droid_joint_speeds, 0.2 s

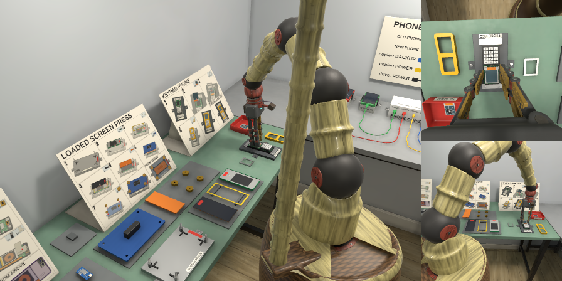R joints 6 33 25 77 -7 51 -41, 655 -93 903, -12 -9 -99, -64 77 1, 42. Torso joints 244. Base. Camera -558 570 1749, 80 -29 -53, -34 -94 0

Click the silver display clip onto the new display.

[-0.10, -0.38, 0.14, 0.39, 0.12, -0.26, 0.04, 0.59, 0.000, 0.000, 0.000, 0.00]
